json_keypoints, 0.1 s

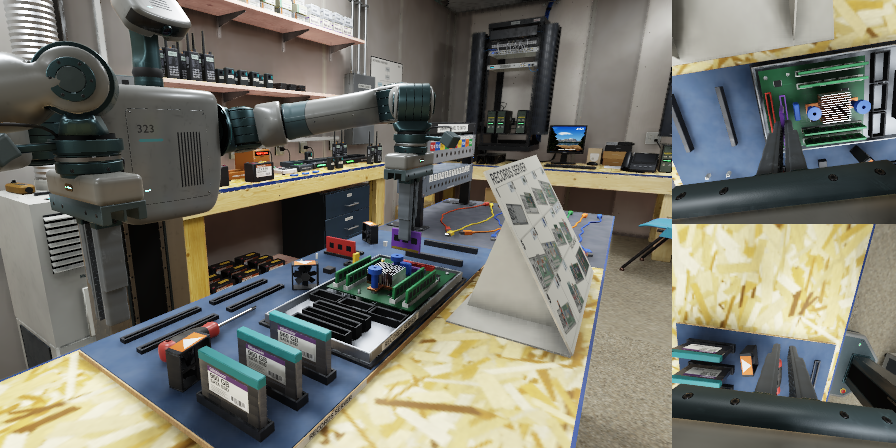R 509 -306 108, 0 0 -100, -100 -5 0, 13. L 606 232 105, -1 1 -100, 6 -100 -1, 4. Camera 993 -475 325, -61 75 -24, 78 63 0
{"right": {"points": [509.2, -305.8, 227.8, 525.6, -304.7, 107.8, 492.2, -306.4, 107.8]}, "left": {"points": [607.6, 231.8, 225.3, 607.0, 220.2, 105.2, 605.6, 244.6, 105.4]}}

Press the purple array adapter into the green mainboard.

{"right": {"points": [509.0, -305.6, 228.0, 525.4, -304.3, 108.0, 492.0, -306.0, 108.0]}, "left": {"points": [616.2, 229.6, 219.4, 616.8, 219.9, 99.4, 615.6, 240.3, 99.4]}}
